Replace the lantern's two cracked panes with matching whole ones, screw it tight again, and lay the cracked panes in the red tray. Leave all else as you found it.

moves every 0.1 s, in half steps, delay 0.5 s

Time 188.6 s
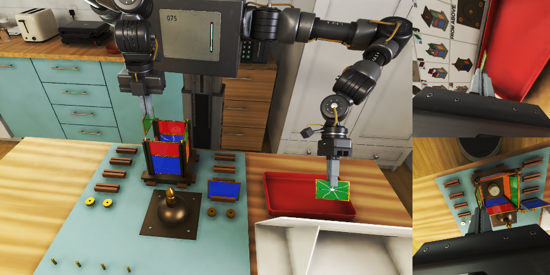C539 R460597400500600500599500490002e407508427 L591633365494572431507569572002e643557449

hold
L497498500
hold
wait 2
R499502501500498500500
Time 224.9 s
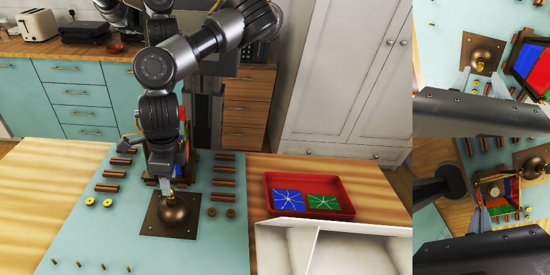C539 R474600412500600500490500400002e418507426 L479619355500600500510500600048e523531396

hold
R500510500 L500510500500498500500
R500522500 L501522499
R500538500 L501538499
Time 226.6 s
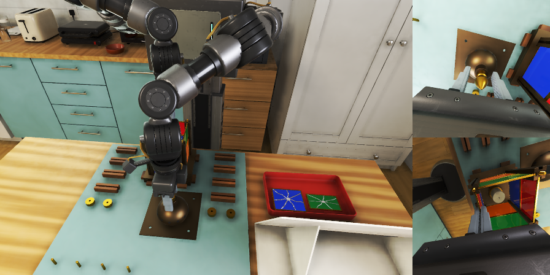C539 R474614412500600500490500400002e420516421 L479635354500600500509500600048e522542394

hold
hold
hold
R500482500 L500486500
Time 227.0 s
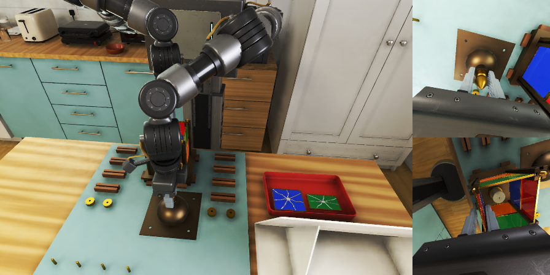C539 R474614412500600500490500400022e420516421 L479635354500600500509500600029e522542394

R500462500 L500468500
R496438502 L500440500
R489428500500498500505 L500418503
R469438498500486500500e466454531 L500400503
R449462493500472500500e453466527 L500392503
R429482488500464500500e440480523 L500388500
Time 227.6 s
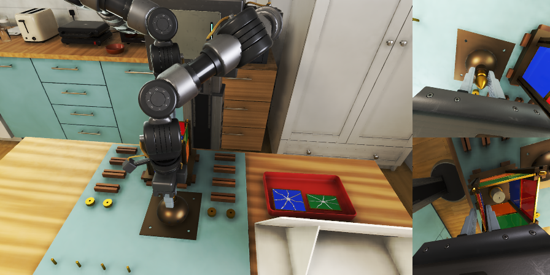C539 R474612411500600500490500400022e420514422 L479633354500600500509500600029e523540394

R420494485500462500500 L497388500
R416498487500462500500 L496390510
R416496487500462500504 L495398526
R418496488500460500500 L493432560
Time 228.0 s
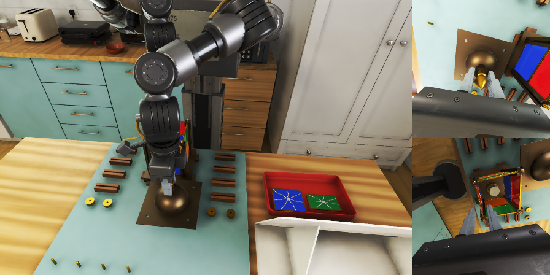C539 R470599411500600500497500400027e413505428 L479616354500600500509500600029e524528397

R419498487499460501500 L490468592500502500500e548446513
R426500482499460501500 L489490608500502500500e550458508
R431504477501462501505 L488496612e540472504
R435508469501462501500 L485496609e527474509
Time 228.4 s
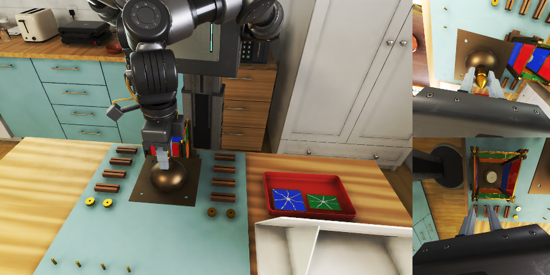C539 R454598408500600500524500403031e399504432 L478593355500600500509500600029e522515403

R441510466500460500500 L485498607e513470515
R448514459499460501500 L486502594e505480513
R456518453499460501500 L491504574e500492506
R466522443499460501500 L494510544e499504499
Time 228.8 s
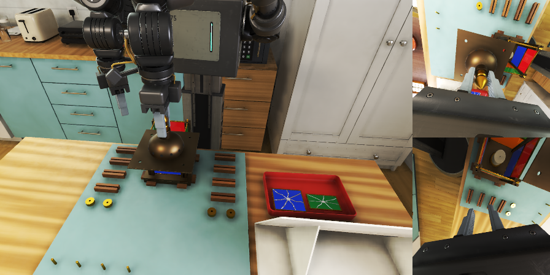C539 R435598404500600500554500416036e387505437 L476587377500600499510501600029e532506405

R474526434499460501500 L499518518e497510494
R482532426500460500500e519538465 L500516506e497510494
R488536425500462500500e526544461 L500508500e500504497
R494540428499462499500e528552458 L499502501
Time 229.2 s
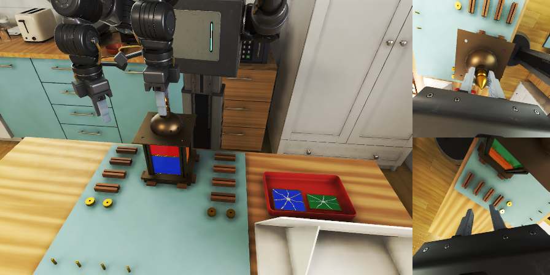C539 R425600397500600500573500432036e384507437 L473587395500600499510501600029e534502407

R495544435497460500500e531552461
R497550442499460501500e530558462
R497556448499464501500e530560465
R500570453497476500500e524574465
